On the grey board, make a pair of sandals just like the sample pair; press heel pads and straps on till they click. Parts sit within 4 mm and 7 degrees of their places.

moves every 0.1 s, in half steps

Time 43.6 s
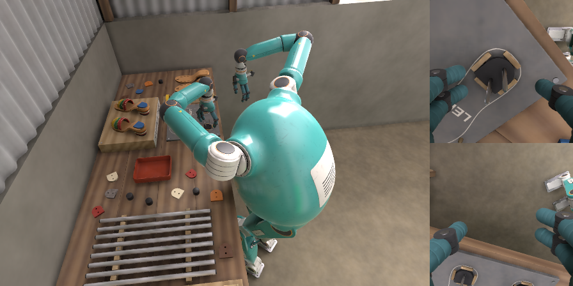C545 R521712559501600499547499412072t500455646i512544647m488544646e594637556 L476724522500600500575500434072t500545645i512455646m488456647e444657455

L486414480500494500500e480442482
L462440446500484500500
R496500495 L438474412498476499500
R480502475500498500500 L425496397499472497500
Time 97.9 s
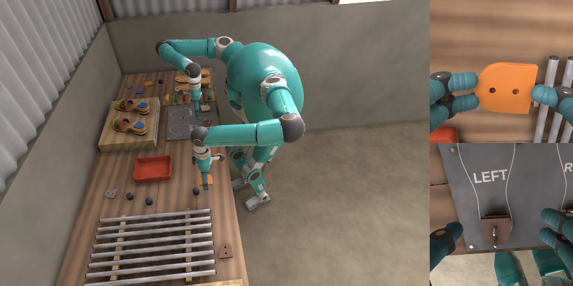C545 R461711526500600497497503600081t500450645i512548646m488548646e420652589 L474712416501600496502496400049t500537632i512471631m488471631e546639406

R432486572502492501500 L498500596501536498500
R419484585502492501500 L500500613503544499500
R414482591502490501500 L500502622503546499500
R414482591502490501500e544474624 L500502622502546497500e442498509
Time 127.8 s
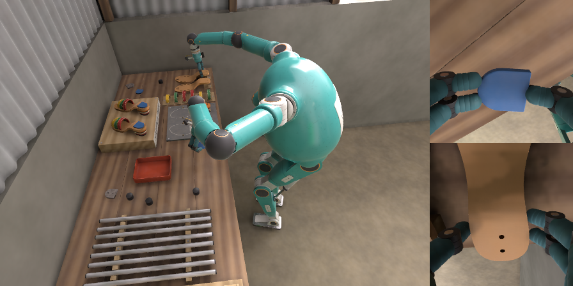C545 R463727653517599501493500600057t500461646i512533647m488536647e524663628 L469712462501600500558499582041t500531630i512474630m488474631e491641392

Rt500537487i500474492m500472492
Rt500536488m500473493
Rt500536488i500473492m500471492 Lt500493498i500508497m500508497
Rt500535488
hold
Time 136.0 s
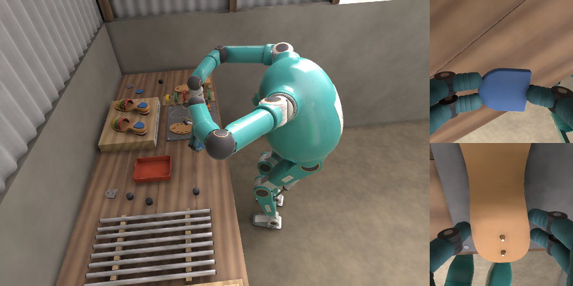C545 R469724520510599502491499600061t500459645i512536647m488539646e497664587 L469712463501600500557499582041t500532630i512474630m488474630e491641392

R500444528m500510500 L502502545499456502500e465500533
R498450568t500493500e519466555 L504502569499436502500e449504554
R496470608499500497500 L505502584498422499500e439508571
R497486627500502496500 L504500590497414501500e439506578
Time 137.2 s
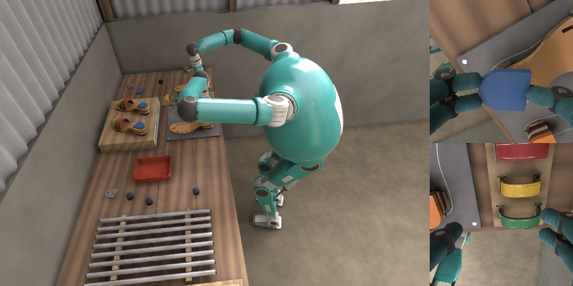C545 R467714591515599501493500600081t500450645i512548647m488548646e524655628 L473713516501600500408501539041t500532630i512474630m488474630e464644443

R496500629501500498500 L505520581499422502500
R495506626502500497500 L502528561502440501500
R497510615 L502530538502464501500
R498516589 L501522514502482501500
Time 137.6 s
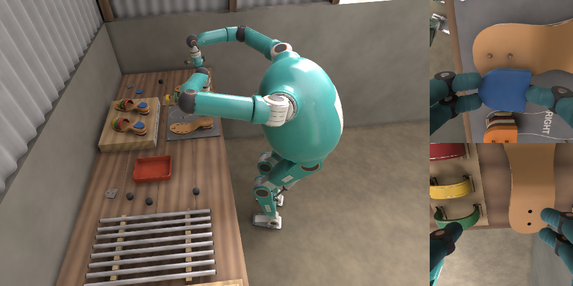C545 R466715619517599501493501600081t500450645i512548647m488548646e530656633 L474719530501600500400501495041t500532630i512474630m488474630e463647457

R499520559
R498514529 L500500500
R500506509501500498500
hold
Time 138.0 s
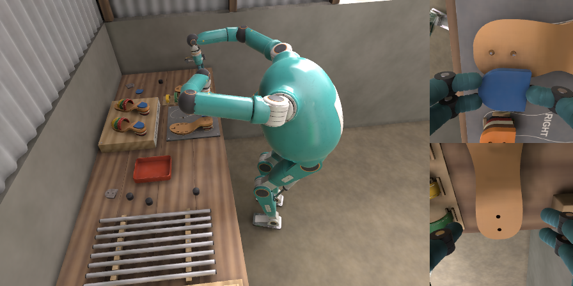C545 R465718627517599501493500600081t500450645i512548647m488548646e531657633 L474720531501600501400501492041t500532630i512474630m488474630e463647457

hold
L503500483
L505500466499502502500
L506504462
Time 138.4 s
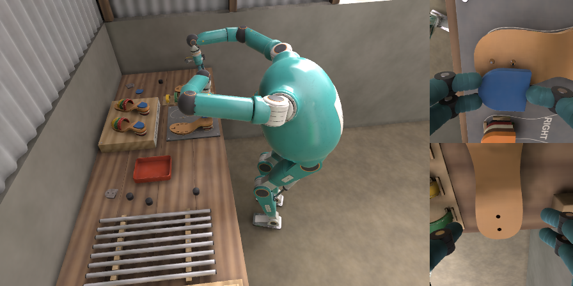C545 R465718627517599501493500600081t500450645i512548647m488548646e531657633 L474720527500600501400500493041t500532630i512474630m488474630e463647454

L506508469497502501500
L503510483
R500500500 L499510493
L501514498
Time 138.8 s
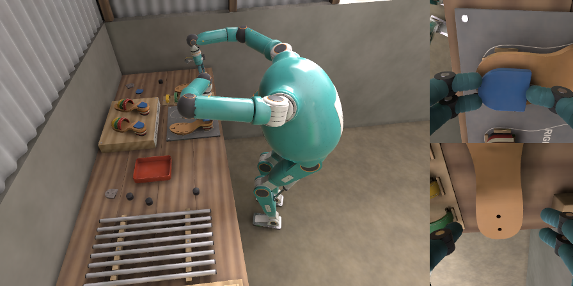C545 R465718627517599501493500600081t500450645i512548647m488548646e531657633 L475722523500600499400500494041t500532630i512474630m488474630e463648451

L501514498
L500510500
hold
Lt500493499i500508496
hold
Lt500494500i500506498m500505498
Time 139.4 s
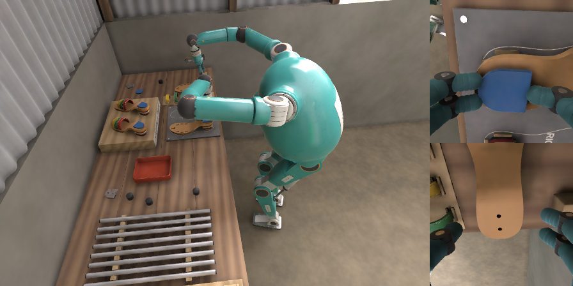C545 R465718627517599501493500600081t500450645i512548647m488548646e531657633 L475723523500600499400500494041t500533630i512475630m488475630e463649451

L500502500t500498500i500502500m500502500
L500500500t500500501i500499500m500499500
L500500500t500501501i500498500m500498500
L500498500t500503505i500496500m500496500
L500492500t500503506i500496500m500496500
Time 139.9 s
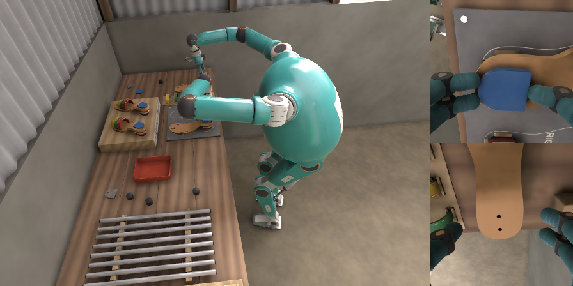C545 R465718627517599501493500600081t500450645i512548647m488548646e531657633 L475723523500600499400500494046t500534633i512472630m488472630e463648451

L496482500t500508509i500490507m500490507
L478470499i500492507m500492507
L463462500t500501502
L472472500t500499498e503478490
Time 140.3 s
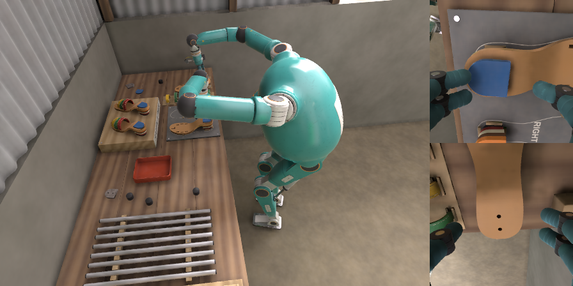C545 R465718627517599501493500600081t500450645i512548647m488548646e531657633 L470716523500600499400500494060t500540639i512463637m488463637e463646449

Lt500497496
hold
hold
L482510499
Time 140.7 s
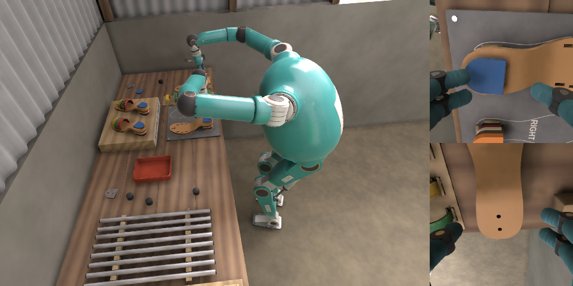C545 R465718627517599501493500600081t500450645i512548647m488548646e531657633 L469716523500600500400500494058t500538636i512463637m488463637e464644449

L469520498
L476524498
L491524500
L500520500502500501500
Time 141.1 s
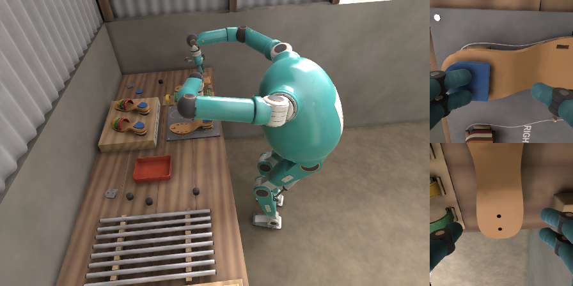C545 R465718627517599501493500600081t500450645i512548647m488548646e531657633 L465720522500600500400500494058t500538636i512463636m488463636e463647449

L500524500
L498524499
L497522501
Li500498503m500498503
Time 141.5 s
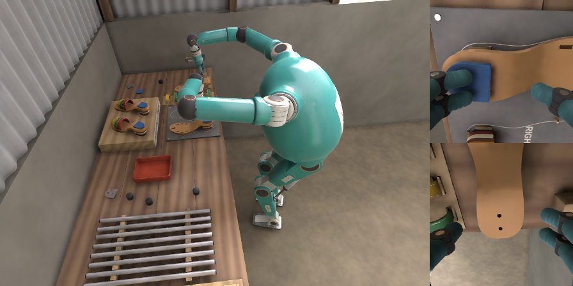C545 R466718626517599501493500600081t500450645i512548647m488548646e531657633 L465720522501600500400502495057t500538636i512464635m488464635e463647449

L498520499m500498504
L498506499i500498504
L500490500m500498504
L515480502i500498503m500498503
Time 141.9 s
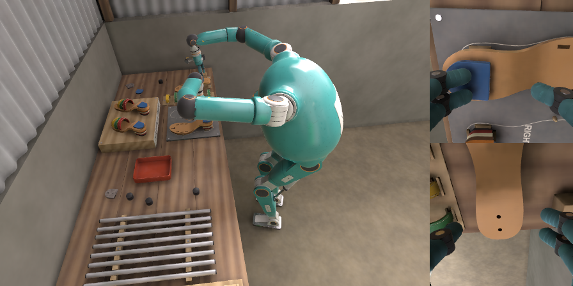C545 R465718627517598501493500600081t500450645i512548647m488548646e531657633 L465719522501600500400501494059t500538636i512462639m488462639e463647449

L531474502
L525482500i500501499m500501499
L509494500i500501498m500501498
hold
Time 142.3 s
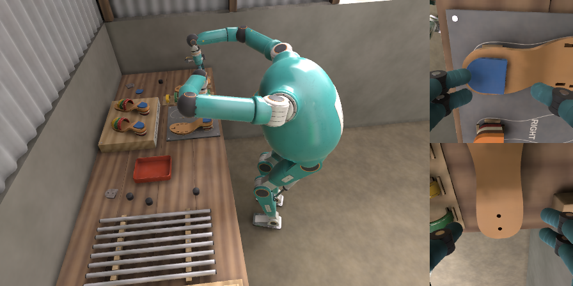C545 R465718627517599501493500600081t500450645i512548647m488548646e531657633 L470716523500600500400500494058t500538636i512463638m488463638e464644449

hold
L482510499
L467520497
L476526498
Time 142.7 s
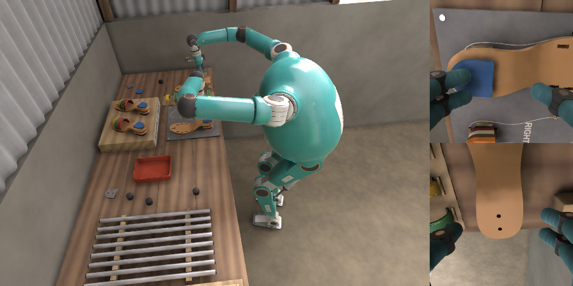C545 R465718627517599501493500600081t500450645i512548647m488548646e531657633 L465719522500600500400500494058t500538636i512463637m488463637e463646449

L491526500
L500524500
L500528500
L497528501
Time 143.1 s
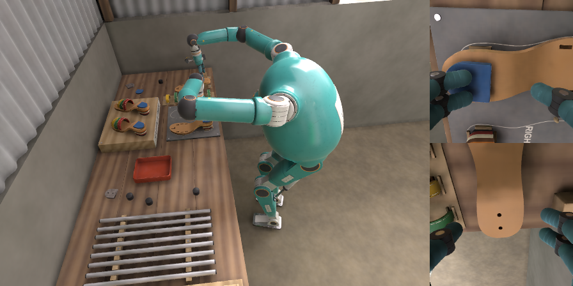C545 R466717626517599501493500600081t500450645i512548647m488548646e531657633 L465720522501600501400501494057t500538636i512464635m488464634e463648449

L496528500i500499503m500499503
Li500499504m500499504
L497524498i500498505m500498505
L496508500
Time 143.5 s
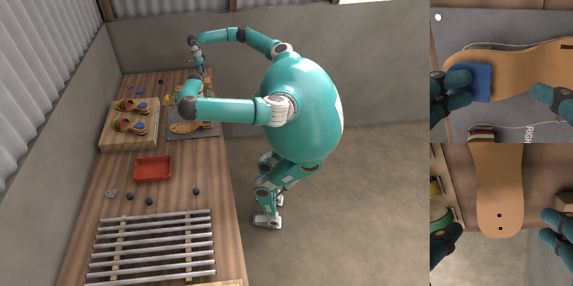C545 R466718627517599501493500600081t500450645i512548647m488548646e531657633 L465720522502600501400502495057t500538636i512464636m488464636e463648448

L500490500i500498505m500498505
L515480502m500498504
L531474502i500499501
L523482499i500501498m500501498
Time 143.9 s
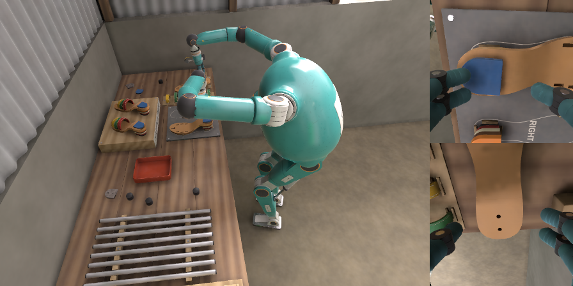C545 R465718627517599501493500600081t500450645i512548647m488548646e531657633 L469716522500600500400500494059t500538636i512462640m488461640e463646449

L509492500
hold
hold
L499482481t500502503i500495506m500495506
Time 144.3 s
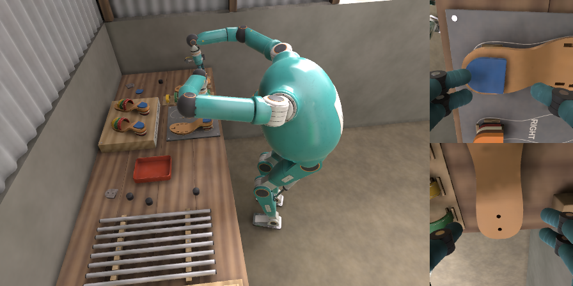C545 R465718627517599501493500600081t500450645i512548647m488548646e531657633 L470715522500600500400500494058t500538636i512463638m488463638e464645449

L496460459t500508510i500496508m500496508e509468457
R499498497 L496446434t500507509i500496507m500496507
L496442415i500497504m500497504
L493440406
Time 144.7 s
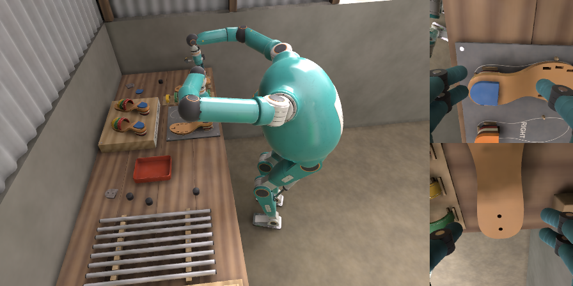C545 R465717626517599501493500600081t500450645i512548647m488548646e531657633 L468703506499600500400499494072t500546645i512456646m488456646e467638434

R500502500 L493442406499500497500
L494444409
L496448417
L497460436
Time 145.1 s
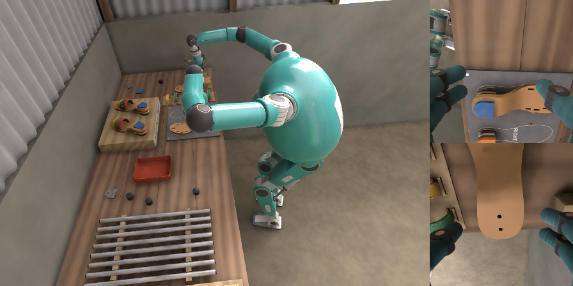C545 R465718626517599501493500600081t500450645i512548647m488548646e531657633 L467692487500600500400500494073t500546645i512456646m488456646e476633414

L497474457
L498486478
L499496493
hold
hold
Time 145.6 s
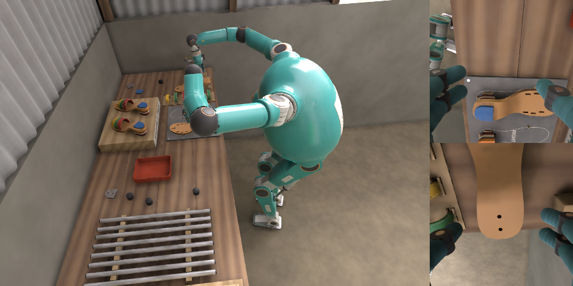C545 R465718626517599501493500600081t500450645i512548647m488548646e531657633 L467689483500600500400500494073t500546645i512456646m488456646e479632409

hold
R498514499t500506500i500496500m500495500
R495528497t500507500i500495500
R495536497i500495500m500494500
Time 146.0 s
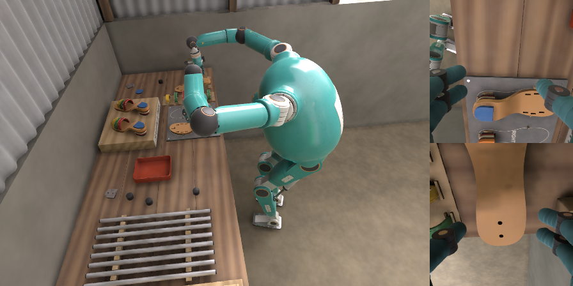C545 R465722626517598501493500600073t500455645i512545646m488545646e530658633 L467689483500600500400500494073t500546645i512456646m488456647e479632409

R497536498i500495500m500495500
R498528499t500503500i500495500m500495500
R500518500t500504500i500495500m500495500
R500508500501500503500t500505500i500495500m500495500
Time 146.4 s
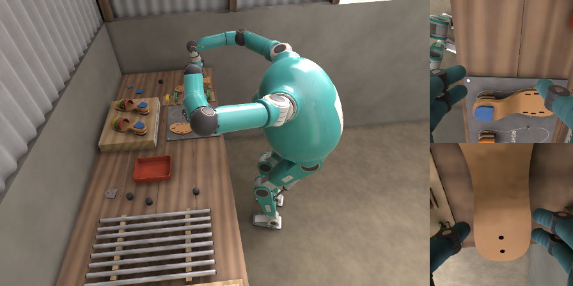C545 R464727626517599501493500600063t500459645i512540646m488539646e529661632 L467689483500600500400500494073t500546645i512456646m488456646e479632409

Rt500505500i500495500m500495500
Rt500505500i500495500m500495500
Rt500505500i500495500m500495500
Rt500499500i500495500m500501500
Rt500506499m500495499
Rt500520496i500486498m500485498
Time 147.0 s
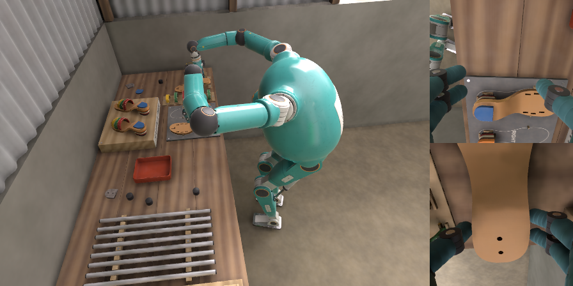C545 R464727626516599501493500600057t500462645i512535647m488537646e530661632 L467689483500600500400500494073t500546645i512456646m488456646e479632409

Rt500533490i500477494m500475494
Rt500535488i500474492m500473493
Rt500536487i500472492m500471492
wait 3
R500498500
R500492500
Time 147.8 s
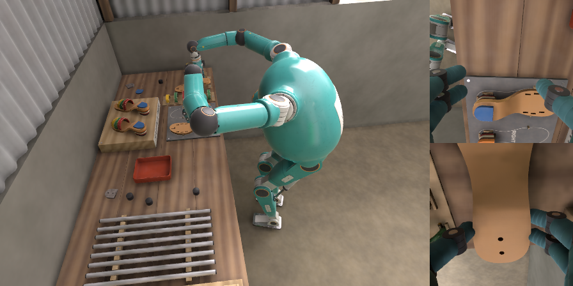C545 R464727626516599501493500600053t500465645i512534646m488535646e530661632 L467689483500600500400500494073t500546645i512456646m488456646e479632409

R500484500
R500478500
R500474500
R501464498
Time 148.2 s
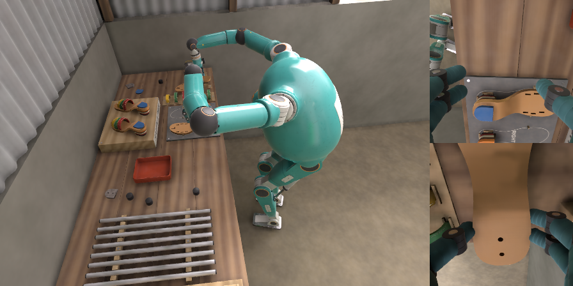C545 R464723626516599501493500600053t500465645i512534647m488535646e530659633 L467689483500600500400500494073t500546645i512456646m488456646e479632409

R502452497
R501440489
R502432480e501464498
R506434462
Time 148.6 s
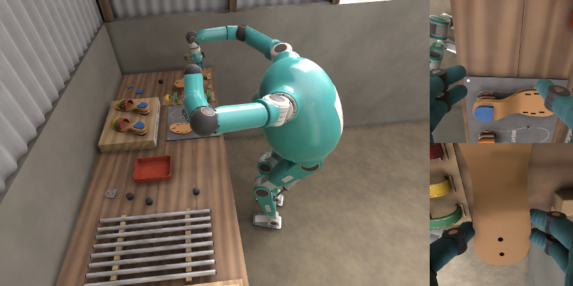C545 R465710624516599501493500600053t500465645i512534647m488535646e530653633 L467689483500600500400500494073t500546645i512456646m488456646e479632409

R508442445499500502500
R511464428
R512484417499500502500
R514496411
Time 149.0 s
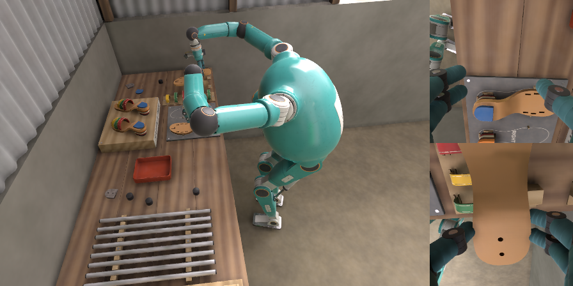C545 R467702609515599501493500600053t500465645i512534647m488535646e530650632 L467689483500600500400500494073t500546645i512456646m488456646e479632409

R514500411499500502500
R514500411
R513500413498500503500
R512500410
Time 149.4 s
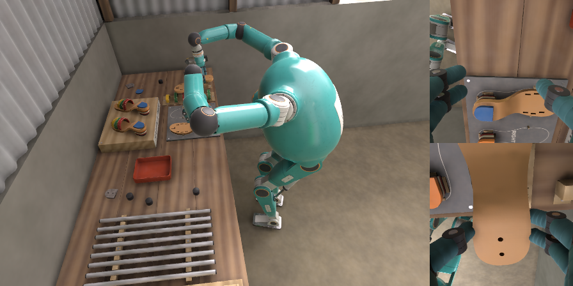C545 R470702589514599501493500600053t500465645i512534647m488535646e526650629 L467689483500600500400500494073t500546645i512456646m488456646e479632409

R513500413499500502500
R513500413499500502500e467496472
R514500411e467494470
R514500411499500502500
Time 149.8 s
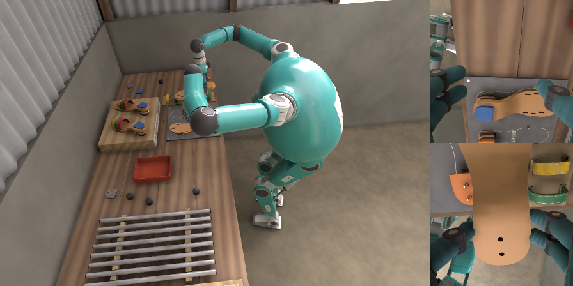C545 R473702570513599501493500600053t500465645i512534647m488535646e519650623 L467689483500600500400500494073t500546645i512456646m488456646e479632409

R513498413500500504500
R513502413
R512506415
R510522425499500502500
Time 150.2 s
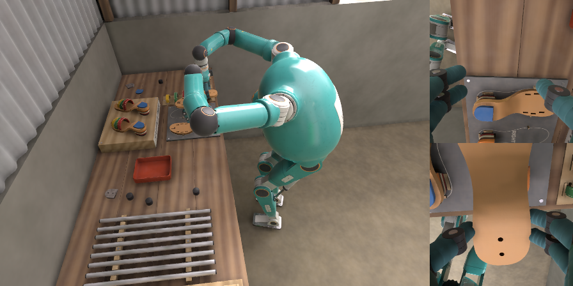C545 R476703551511599501493499600053t500465645i512534647m488535646e510651614 L467689483500600500400500494073t500546645i512456646m488456646e479632409

R510540439
R508548458
R503546474
R502538485498498503500
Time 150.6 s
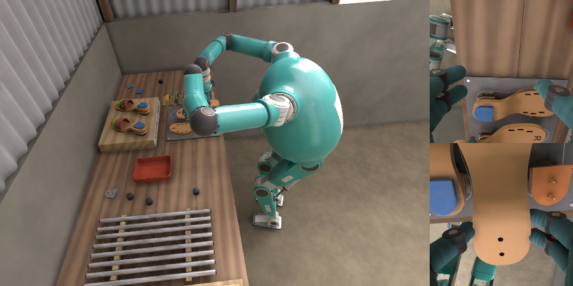C545 R478712541510599501493499600053t500465645i512534647m488535646e506656608 L467689483500600500400500494073t500546645i512456646m488456646e479632409

R501528489
R501512494499500502500
hold
R500500500
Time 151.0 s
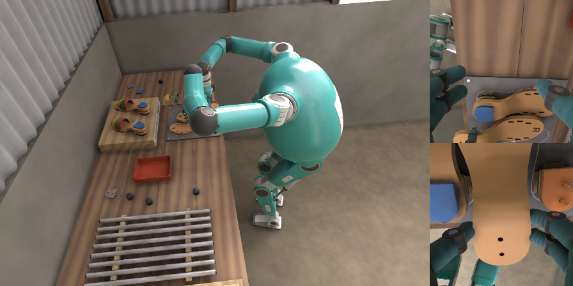C545 R478716539509600501493500600053t500465645i512534647m488535646e505658607 L467689483500600500400500494073t500546645i512456646m488456646e479632409

hold
R498500503
R488498516
R478498534
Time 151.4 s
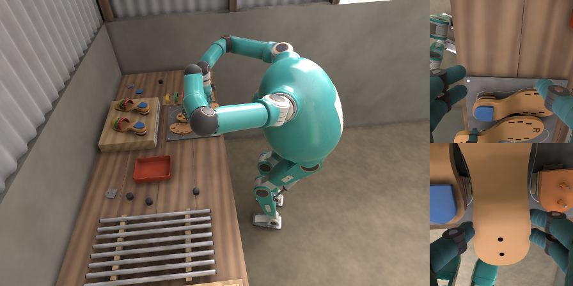C545 R477716541509600501493500600053t500465645i512534647m488535646e506658608 L467689483500600500400500494073t500546645i512456646m488456646e479632409

R468500553
R459502564503500499500
R459504564
R467506555
